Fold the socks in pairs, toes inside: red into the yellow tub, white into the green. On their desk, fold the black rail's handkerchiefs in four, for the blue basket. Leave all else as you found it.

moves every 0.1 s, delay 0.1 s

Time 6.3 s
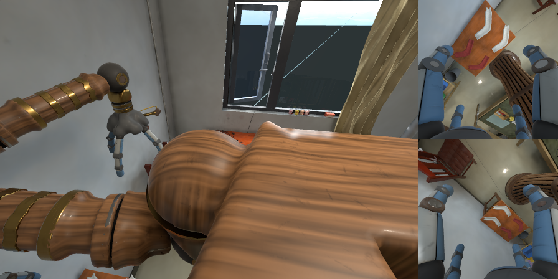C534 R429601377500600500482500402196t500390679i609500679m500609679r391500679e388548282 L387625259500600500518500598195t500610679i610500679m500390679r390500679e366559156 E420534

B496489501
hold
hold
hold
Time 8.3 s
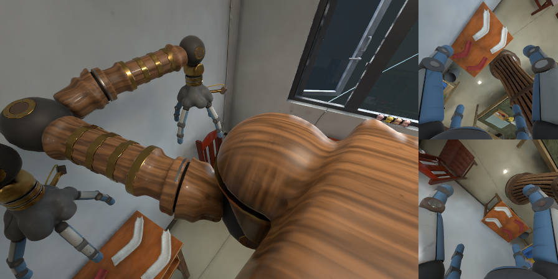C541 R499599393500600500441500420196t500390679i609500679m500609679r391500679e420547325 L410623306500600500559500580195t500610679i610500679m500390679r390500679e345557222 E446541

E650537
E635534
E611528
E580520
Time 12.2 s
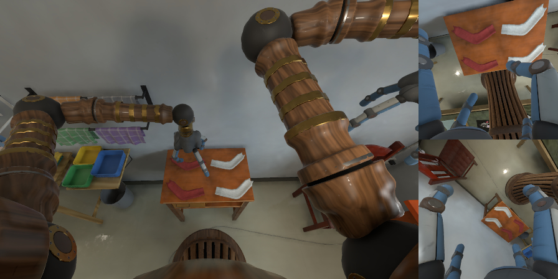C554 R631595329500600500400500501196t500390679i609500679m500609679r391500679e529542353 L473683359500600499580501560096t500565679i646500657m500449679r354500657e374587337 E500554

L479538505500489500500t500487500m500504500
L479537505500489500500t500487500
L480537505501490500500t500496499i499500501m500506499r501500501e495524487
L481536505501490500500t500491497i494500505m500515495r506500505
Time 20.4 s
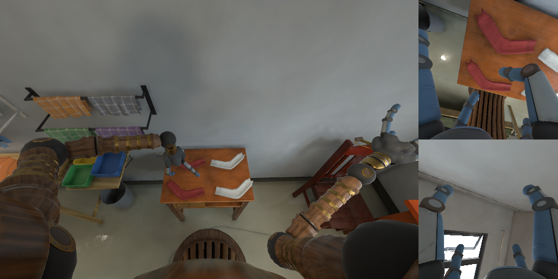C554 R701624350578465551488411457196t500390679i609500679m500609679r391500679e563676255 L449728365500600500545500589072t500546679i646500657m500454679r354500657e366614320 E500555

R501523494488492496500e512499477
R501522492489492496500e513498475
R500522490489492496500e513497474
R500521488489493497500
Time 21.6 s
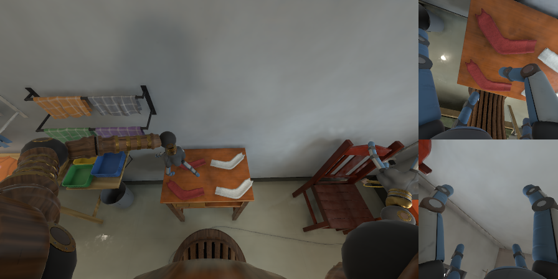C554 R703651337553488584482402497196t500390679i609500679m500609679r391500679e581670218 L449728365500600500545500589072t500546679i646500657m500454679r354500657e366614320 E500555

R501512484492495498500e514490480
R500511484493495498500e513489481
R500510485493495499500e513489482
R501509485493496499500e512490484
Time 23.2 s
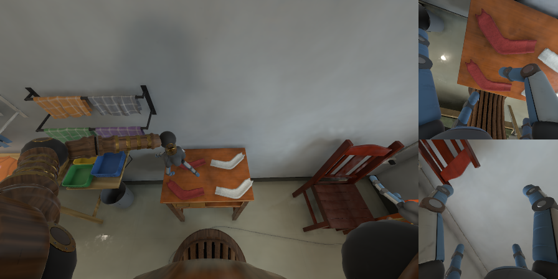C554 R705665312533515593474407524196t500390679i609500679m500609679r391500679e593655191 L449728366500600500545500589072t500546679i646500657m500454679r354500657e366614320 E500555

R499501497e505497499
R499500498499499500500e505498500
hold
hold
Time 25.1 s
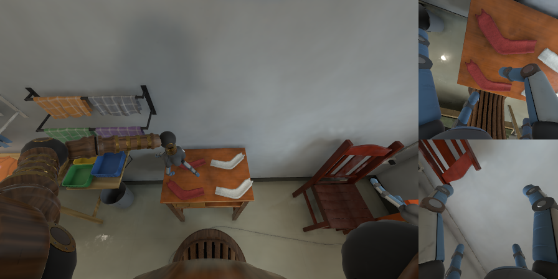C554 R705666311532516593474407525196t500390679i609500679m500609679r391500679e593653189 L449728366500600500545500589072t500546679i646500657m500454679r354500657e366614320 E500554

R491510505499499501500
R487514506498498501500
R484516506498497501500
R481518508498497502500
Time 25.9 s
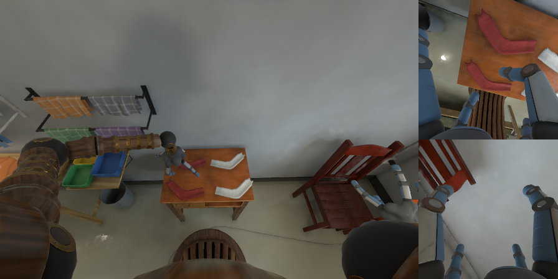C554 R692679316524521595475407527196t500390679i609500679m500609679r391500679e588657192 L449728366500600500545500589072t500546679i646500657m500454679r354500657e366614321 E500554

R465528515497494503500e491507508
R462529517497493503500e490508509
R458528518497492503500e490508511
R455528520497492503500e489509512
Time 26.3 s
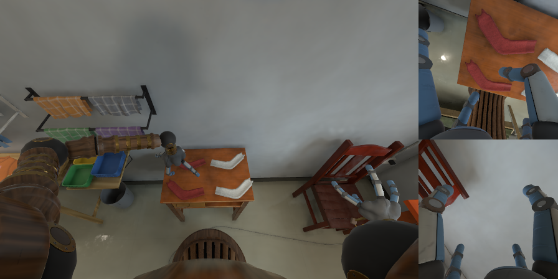C554 R677691322514526596477407529196t500390679i609500679m500609679r391500679e582661195 L449728366500600500545500589072t500546679i646500657m500454679r354500657e366614320 E500554

R452527522497491503500e488509513
R449526524498490503500e489510515
R447525525498489503500e488510516
R444523526498488502500e487510518
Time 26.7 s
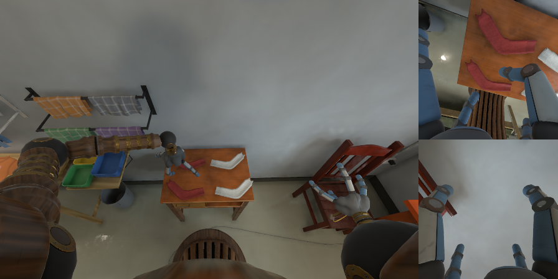C554 R656703331501529596477407528196t500390679i609500679m500609679r391500679e575665200 L449728366500600500545500589072t500546679i646500657m500454679r354500657e366614320 E500554

R442519528499488502500e487510519
R440516529499488502500e487510521
R439513531500487501500e487510523
R439510531500486501500e487510525
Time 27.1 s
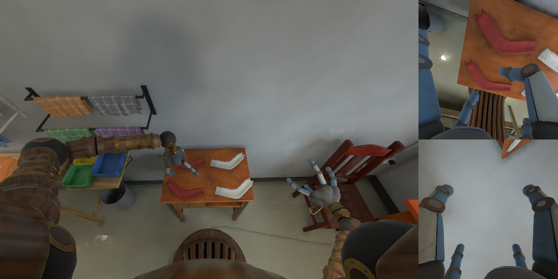C554 R631712343484530594476406525196t500390679i609500679m500609679r391500679e568669207 L449728366500600500545500589072t500546679i646500657m500454679r354500657e366614320 E500555

R439506532500486500500e488510527
R438502533501485499500e488509527
R439499533502485499500e489508529
R440496532502485499500e489508530
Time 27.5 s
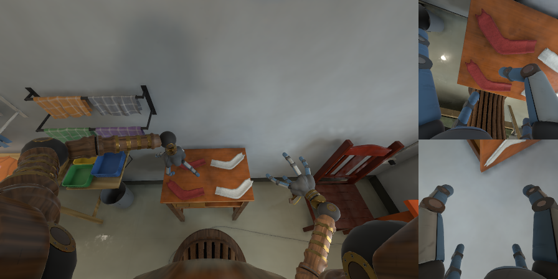C554 R604714357465528589471406518196t500390679i609500679m500609679r391500679e562672216 L449728365500600500545500589072t500546679i646500657m500454679r354500657e366614320 E500554

R441493531503484497500e491507531
R443491530503484496500e493506531
R446489528503484496500e494505532
R449488526504484495500e496504532
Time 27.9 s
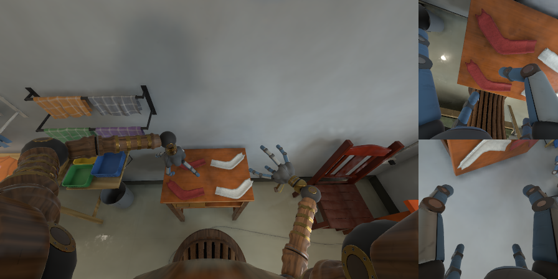C554 R578712370447526580464407506196t500390679i609500679m500609679r391500679e558675228 L449728365500600500545500589072t500546679i646500657m500454679r354500657e366614320 E500554

R452486525504484494500e498503532
R454486523504484493500e500503532
R458486520504483492500e502502531
R462487517504483491500e504501531
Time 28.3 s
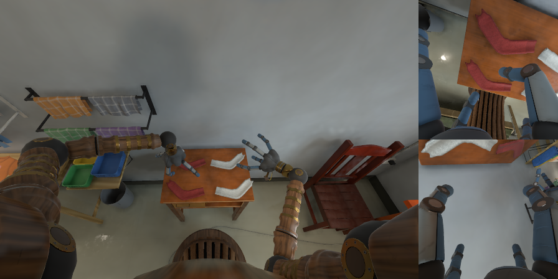C554 R556705380431527567456410491196t500390679i609500679m500609679r391500679e556677241 L449728365500600500545500589072t500546679i646500657m500454679r354500657e366614320 E500554

R466488515504484490500e506499530
R470490513503484489500
R474491510503484489500
R478493508503484488500
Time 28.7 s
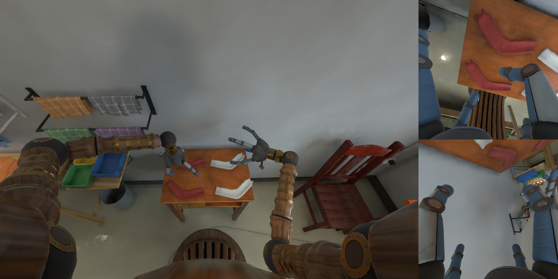C554 R541700386421535551448419474196t500390679i609500679m500609679r391500679e559677253 L449728365500600500545500589072t500546679i646500657m500454679r354500657e366614320 E500554

R482496505502485487500e513497524
R487498503502485487500e516497522
R492501500502484485500e520495523
R497504499501484484500e521494522
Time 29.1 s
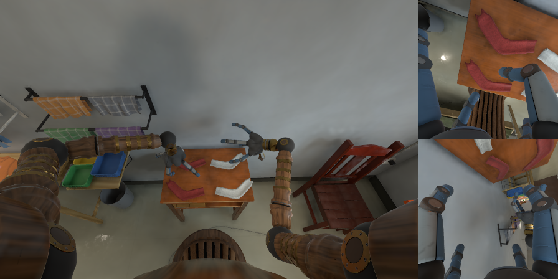C554 R533698387419547535442430459196t500390679i609500679m500609679r391500679e563675263 L449728365500600500545500589072t500546679i646500657m500454679r354500657e366614320 E500554

R500506497500486485500e520494519
R504507495500487485500e520494516
R508508495500488485500e521494514
R510509495500488485500e521494513
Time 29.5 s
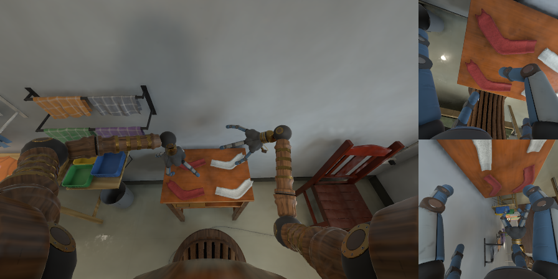C554 R534701384426565518438445445196t500390679i609500679m500609679r391500679e572673271 L449728365500600500545500589072t500546679i646500657m500454679r354500657e366614320 E500555

R511510495500489485500e521493511
R511510496500490486500e521493508
R512511496501491486500e520494506
R512511497501492487500e519494504
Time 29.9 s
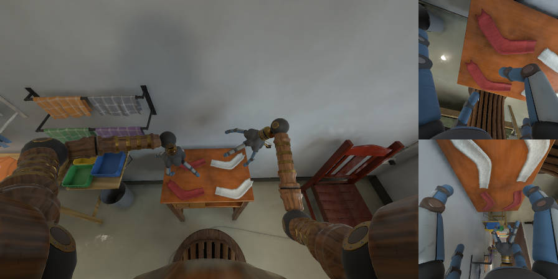C554 R540705381440580507437459434196t500390679i609500679m500609679r391500679e580670275 L449728365500600500545500589072t500546679i646500657m500454679r354500657e366614320 E500554

R511510497502492488500e519494503
R510511497502493488500e519495501
R511511497502493488500e517495500
R511511496502493489500e516495499
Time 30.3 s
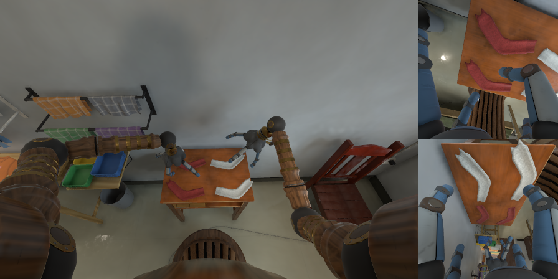C554 R546710379456590504439473426196t500390679i609500679m500609679r391500679e588668277 L449728365500600500545500589072t500546679i646500657m500454679r354500657e366614320 E500554

R511511495502493490500e517495498
R510512494502493491500e516495497
R511512494501494491500e515495497
R511512493500494491500e514495497
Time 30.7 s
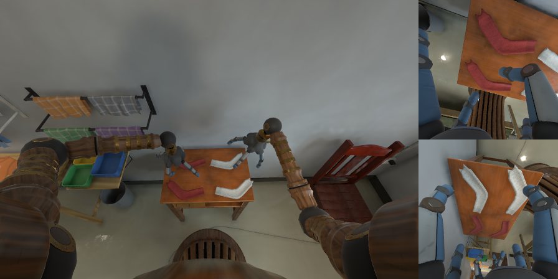C554 R552715377470595503444485418196t500390679i609500679m500609679r391500679e595666276 L449728365500600500545500589072t500546679i646500657m500454679r354500657e366614320 E500555

R511511493500494491500e514496496
R510511493501495492500e513496495
R510511492500495493500e513496495
R510510492500495494500e512496495
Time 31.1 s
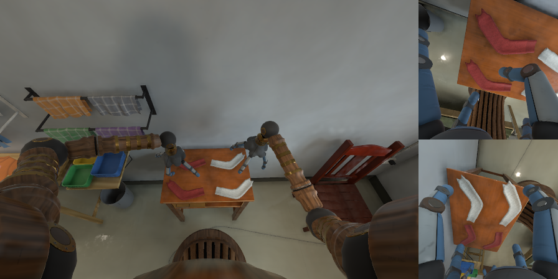C554 R557720373483598502450493414196t500390679i609500679m500609679r391500679e600664274 L449728365500600500545500589072t500546679i646500657m500454679r354500657e366614320 E500555

R509510493500495494500e510496495
R508509493500496494500e510496496
R507508493499497495500e509497496
R507508493499497496500e508498496
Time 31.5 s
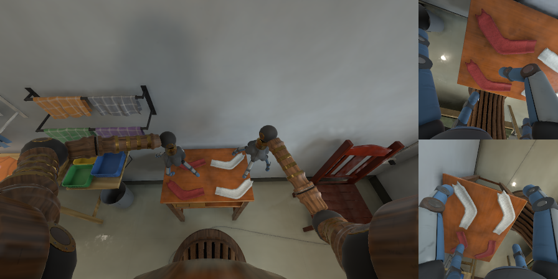C554 R562724370491600501456497410196t500390679i609500679m500609679r391500679e604663273 L449728365500600500545500589072t500546679i646500657m500454679r354500657e366614320 E500554

R506507494499497496500e508497496
R505506495500497496500
R504505496500498497500
R503505497499498498500
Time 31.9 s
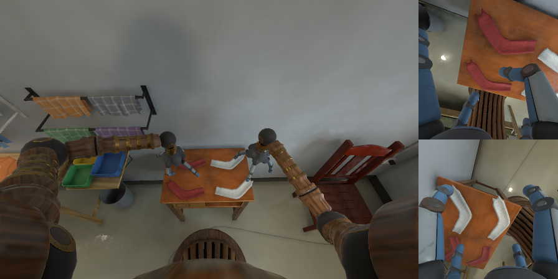C554 R565727366497600501460500408196t500390679i609500679m500609679r391500679e607662271 L449728365500600500545500589072t500546679i646500657m500454679r354500657e366614320 E500554

R501504498
R500503499500499499500
R500502500
hold
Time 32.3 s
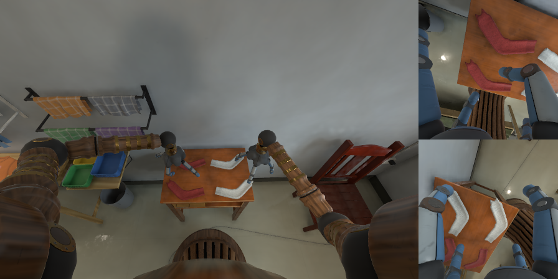C554 R567728365500600500462500408196t500390679i609500679m500609679r391500679e607662270 L449728365500600500545500589072t500546679i646500657m500454679r354500657e366614320 E500554

hold
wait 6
L499501501
Re504501500 Le502503502
hold
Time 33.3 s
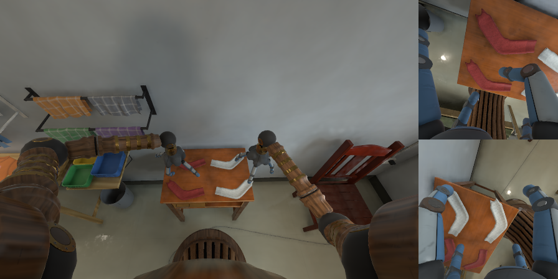C554 R567728365500600500462500408196t500390679i609500679m500609679r391500679e608661270 L449728365500600500545500589072t500546679i646500657m500454679r354500657e366614320 E500554

Re503506500 L499501501e500505502
Re503509500 Le500505503
Re504510500 Le499506504
Re504510501 Le499506504
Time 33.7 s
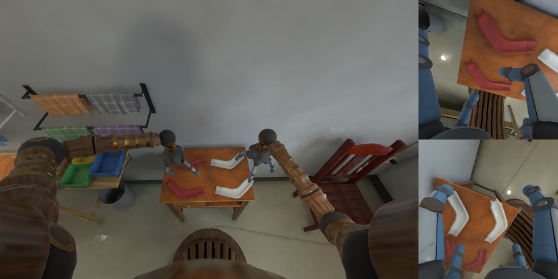C554 R567724365500600500462500408196t500390679i609500679m500609679r391500679e608660271 L449724365500600500545500589072t500546679i646500657m500454679r354500657e365612319 E500555

Re504512501 Le499507504
R499500501e504513502 Le499507504
Re505514502 Le499508504
Re505515503 Le499509504
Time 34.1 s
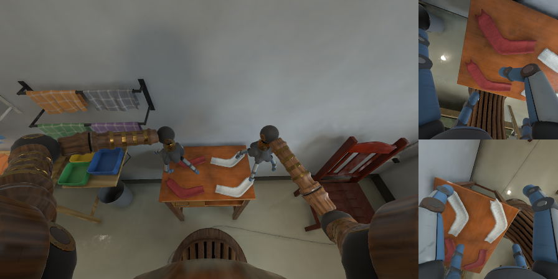C554 R567718365500600501462500408196t500390679i609500679m500609679r391500679e610659272 L449718365500600501545500589072t500546679i646500657m500454679r354500657e363608320 E500554

Re504516503 L499501501e499509504
Re504516504 Le499509504
Re505516504 Le499510505
Re505516504 Le499510505
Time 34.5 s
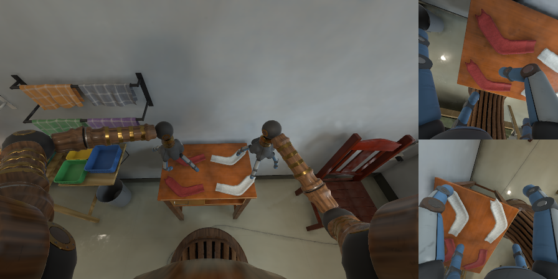C554 R567709365500600501462500408196t500390679i609500679m500609679r391500679e611658274 L449709365500600501545500589072t500546679i646500657m500454679r354500657e361604320 E500554

Re505516505 Le499509505
Re505516505 Le499509505
Re504516505 Le499510504
Re504516505 Le500510504
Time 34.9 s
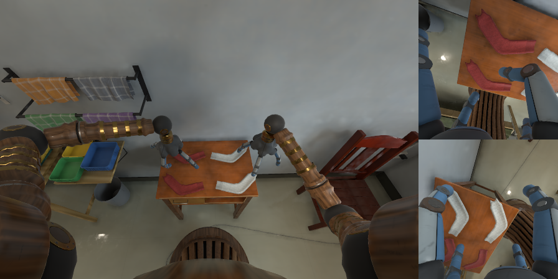C554 R567700365500600501462500408196t500390679i609500679m500609679r391500679e613656276 L449700365500600501545500589072t500546679i646500657m500454679r354500657e359599321 E500555

Re504516506 Le500509505
Re505516506 Le500509505
Re506515507 Le500510504
Re511510508 Le500510505
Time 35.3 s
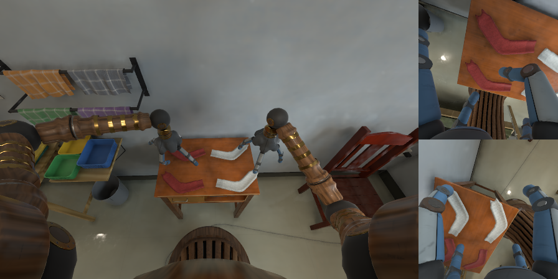C554 R567691365500600501462500408196t500390679i609500679m500609679r391500679e614654279 L449691365500600501545500589072t500546679i646500657m500454679r354500657e358594321 E500554

Re516505510 Le501509505
Re518503510 Le501509505
Re517504509 Le501510505
Re515505509 Le501509505
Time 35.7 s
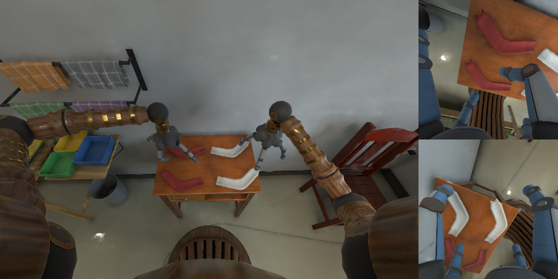C554 R567682365500600501462501408196t500390679i609500679m500609679r391500679e620648284 L449682365500600500545500589072t500546679i646500657m500454679r354500657e356589322 E500554

R499501501e513505508 L499502501e501509505
Re512503506 Le502508504
R499502501e510501504 Le502505504
Re508501502 Le502504504
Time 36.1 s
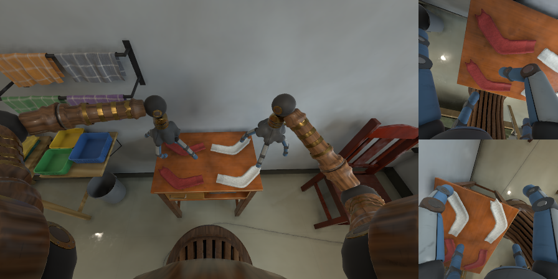C554 R567674365500600501462501408196t500390679i609500679m500609679r391500679e625642289 L450674365500600500545500589072t500546679i646500657m500454679r354500657e355585322 E500555

Re507502501 Le503504504
hold
Re504501499 L499502501e503502504
hold
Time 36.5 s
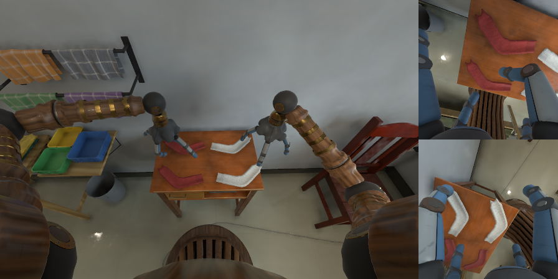C554 R567671365500600500462500408196t500390679i609500679m500609679r391500679e627640291 L449671365500600500545500589072t500546679i646500657m500454679r354500657e355584322 E500555

hold
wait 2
Ri501500500r499500500
Ri508500497r492500497
Ri521500490r479500490
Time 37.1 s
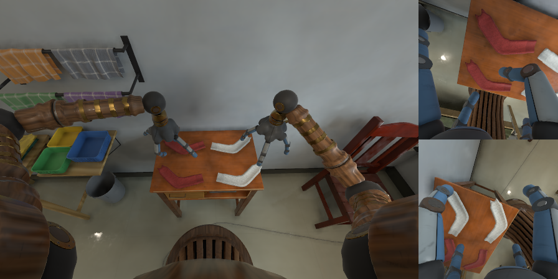C554 R567671365500600500462500408196t500390679i610500679m500609679r390500679e628639291 L449671365500600500545500589072t500546679i646500657m500454679r354500657e355584322 E500554

Ri524500487r476500487
Ri522500486r478500486
Ri516500489r484500489
Ri511500492r489500492
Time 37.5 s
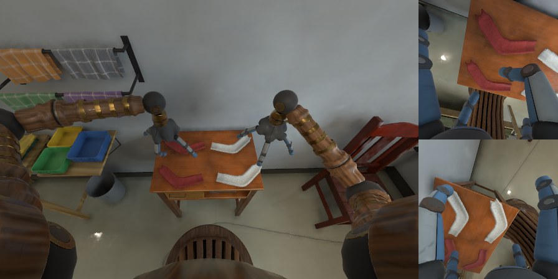C554 R567671365500600500462500408196t500390679i633500667m500609679r367500667e628639291 L449671365500600500545500589072t500546679i646500657m500454679r354500657e355584322 E500554

Ri507500494r493500494
Ri504500497r496500497
R496502501t500504500m500496500 L499503501t500495500m500504500
R489504502500497500500t500509500m500491500e507491506 L498506502500498500500t500490500m500509500
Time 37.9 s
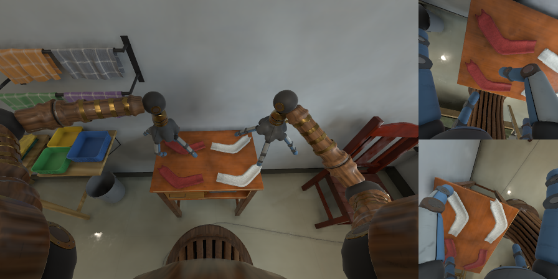C554 R567671365500600500462500408196t500390679i645500658m500609679r355500658e628639291 L449671365500600500545500589072t500546679i646500657m500454679r354500657e355584322 E500554

R482507504500494500500t500512500m500488500e511482513 L497509502500497500500t500487500m500512500
R478508505500493500500t500510500m500489500e510479515 L496510503500497499500t500498500m500505500
R476508505499493500500t500507500m500489500e507479517 L496510504500497499500t500492497i497500503m500511496r503500503
R476509505500493500500t500505500m500489500e505479518 L495511503500496500500t500497500i501500500m500503500r499500500
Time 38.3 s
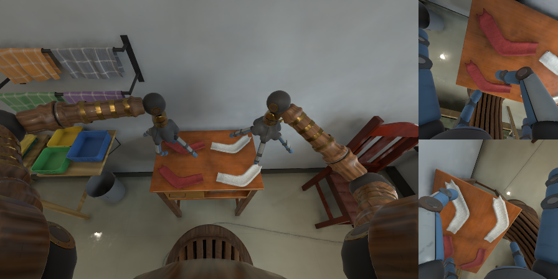C554 R561673366500600500469500405175t500403679i646500657m500597679r354500657e630632297 L449673365500600500542500591052t500535679i646500657m500464679r354500657e355585321 E500555

R474510506500492500500t500505500m500489500e504478519 L495512503500496500500t500495498i499500501m500506498r501500501
R473509506500491501500t500506500m500489500e503474522 L496512503500496500500t500490496i496500504m500514494r504500504
R472510506500491501500t500507500m500489500e497482521 L496513504500496500500t500500501i500500499m500500501r500500499
R471510506500491501500t500508500m500489500e490494517 L496513504500496500500t500498500i502500498m500503500r498500498
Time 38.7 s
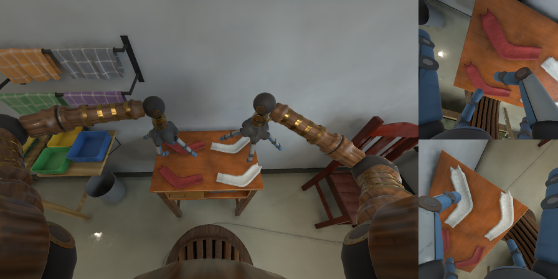C554 R550677368501600500480500402155t500410679i646500657m500584679r354500657e631622308 L447678367500600500536500593038t500529677i643500660m500472676r357500661e355588321 E500554

R470510506500491501500t500508500m500489500 L495513504500496500500t500506503m500492504
R470510506500491500500t500508500m500489500 L495513504500495500500t500503501i503500498r497500498
R470511506500491500500t500508500m500488500 L495513504500495500500
R470511507501490500500t500508500m500488500 L495513503500496500500m500498501
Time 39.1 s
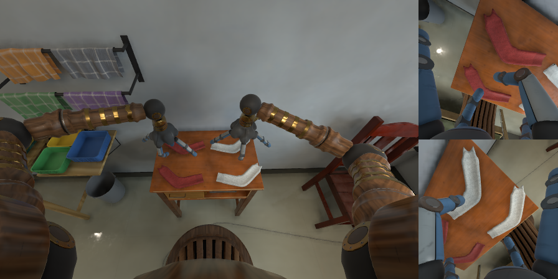C554 R537681371500600499494499400132t500420679i646500657m500571679r354500657e623620317 L446683368500600500530500595041t500531678i645500658m500470678r355500658e355591320 E500554

R470511507501490500500t500508500m500488500 L496513503500496500500
R470511506500491501500t500509500m500488500 L496513504500496500500
R470511506500491501500t500511500m500487500 L495513504500496500500
R471510506501491500500t500512500m500487500 L495513503501495500500
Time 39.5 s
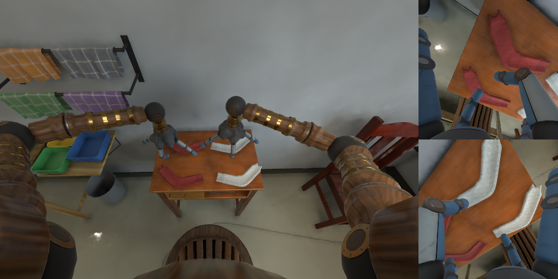C554 R525685373500600499509499400107t500430679i646500657m500557679r354500657e614620325 L444688370500600500524501597044t500532679i646500657m500468679r354500657e356594319 E500555

R472509506501492500500t500512500m500487500 L496512503501495500500
R473509505500492500500t500513500m500487500 L496512503500496499500
R474510505500492501500t500513499m500487499 L496511503500497499500
R475509504500492501500t500513499m500494499 L497510504500496500500r499502499
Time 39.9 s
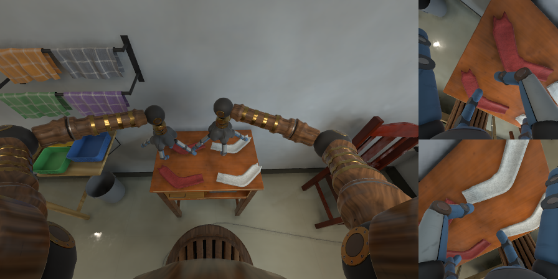C554 R513689376501600499522499402077t500445679i646500657m500541679r356499659e604620331 L443693371500600500517500599044t500532679i646500657m500468679r355499658e356597318 E500555

R476508503501492500500t500513500m500494500 L498509504500496500500r498503498
R476508502501492500500t500511500m500497500 L499509504500495500500r497505497
R479507501500492501500t500508500m500499500 L498508504500495500500r496505496
R487504499t500505498i498500501m500489496r493505494 L500505504r493506494
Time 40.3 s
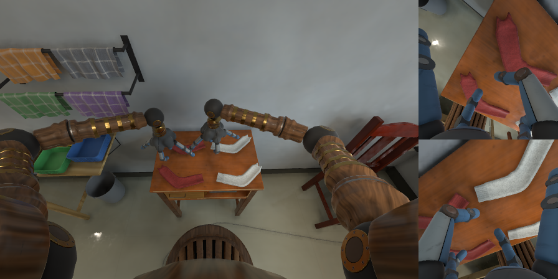C554 R504693379501600500530500405052t500462679i646500657m500533679r364495666e596620336 L441697371500600500515500599044t500532679i646500657m500468679r359495662e356600317 E500554

Rt500502500i499500500m500499500r488505490 Lr490507492
Rt500502499m500496499r488505490 Lr490507492
Rt500508497i496500504m500491496r492505494 Lr492508493
Rt500502501i502500499m500503501r486505489 Le506505504
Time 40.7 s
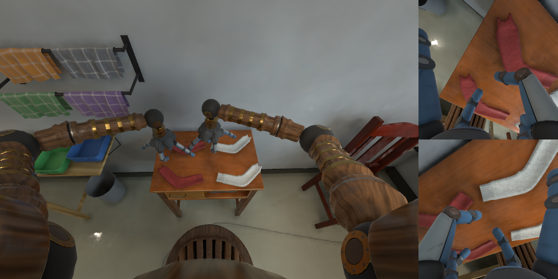C554 R501693379500600499533500406043t500466678i644500658m500529678r368495668e594620336 L441698372501600500515499599044t500532679i646500657m500468679r356494659e356600316 E500555

Rt500501500i500500501m500499499r487506490 Lr493509493e506516498
R496501496t500497502i502500498m500508503r488504491 Lr496510495e507526493
Rr486505490 Lr497510496e509531491
Rt500499501i502500498r485506488 Lr497511497e511531492
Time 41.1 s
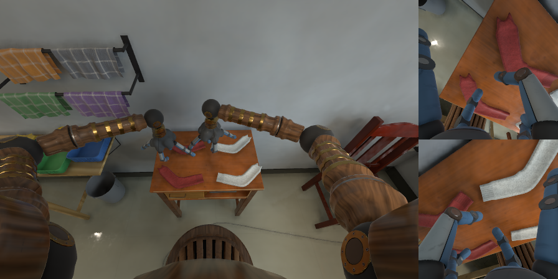C554 R501693379500600500533500405039t500469678i644500659m500527677r369494669e594620336 L441698372501600501515499599044t500532679i646500657m500468679r355497658e356606313 E500554

Ri504500496r482509486 Lr498511497e512530492
Rr479508482 Le513530492
Rr477508478 Lr495510495e515529492
R496500496500496500500r478509480 Lr492509492e517529493
